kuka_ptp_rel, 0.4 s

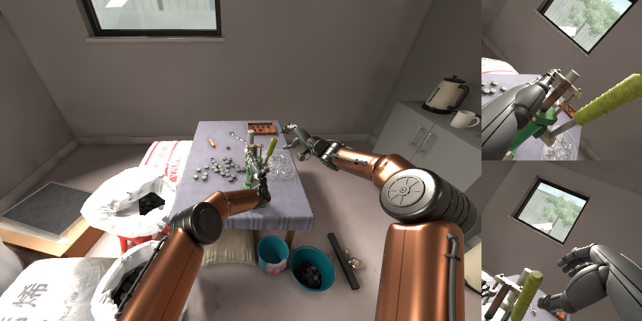R joints 19 48 13 71 -83 -31 62, 734 -188 462, 55 53 -64, 72 9 69, 50, tips 12 8 105, 18 71 105, 3 71 105, -10 72 102. L joints -11 88 21 51 9 -48 47, 759 -127 345, 73 -69 2, -69 -72 6, 24, tips 46 -87 62, 22 -120 82, 4 -127 88, -14 -122 82. Torso joints 29. Camera 67 -2 881, 79 -2 -62, -2 -100 0

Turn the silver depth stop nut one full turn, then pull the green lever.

R: PTP_REL {A1 -0.28, A2 0.47, A3 -0.15, A4 -0.75, A5 -0.45, A6 0.16, A7 0.63}
R: GRIP(50.7)
L: PTP_REL {A1 -1.27, A2 3.34, A3 0.09, A4 -7.76, A5 0.78, A6 4.21, A7 -1.11}
L: SET_middle({middle_x -0.4, middle_y 1.2, middle_z 1.3})
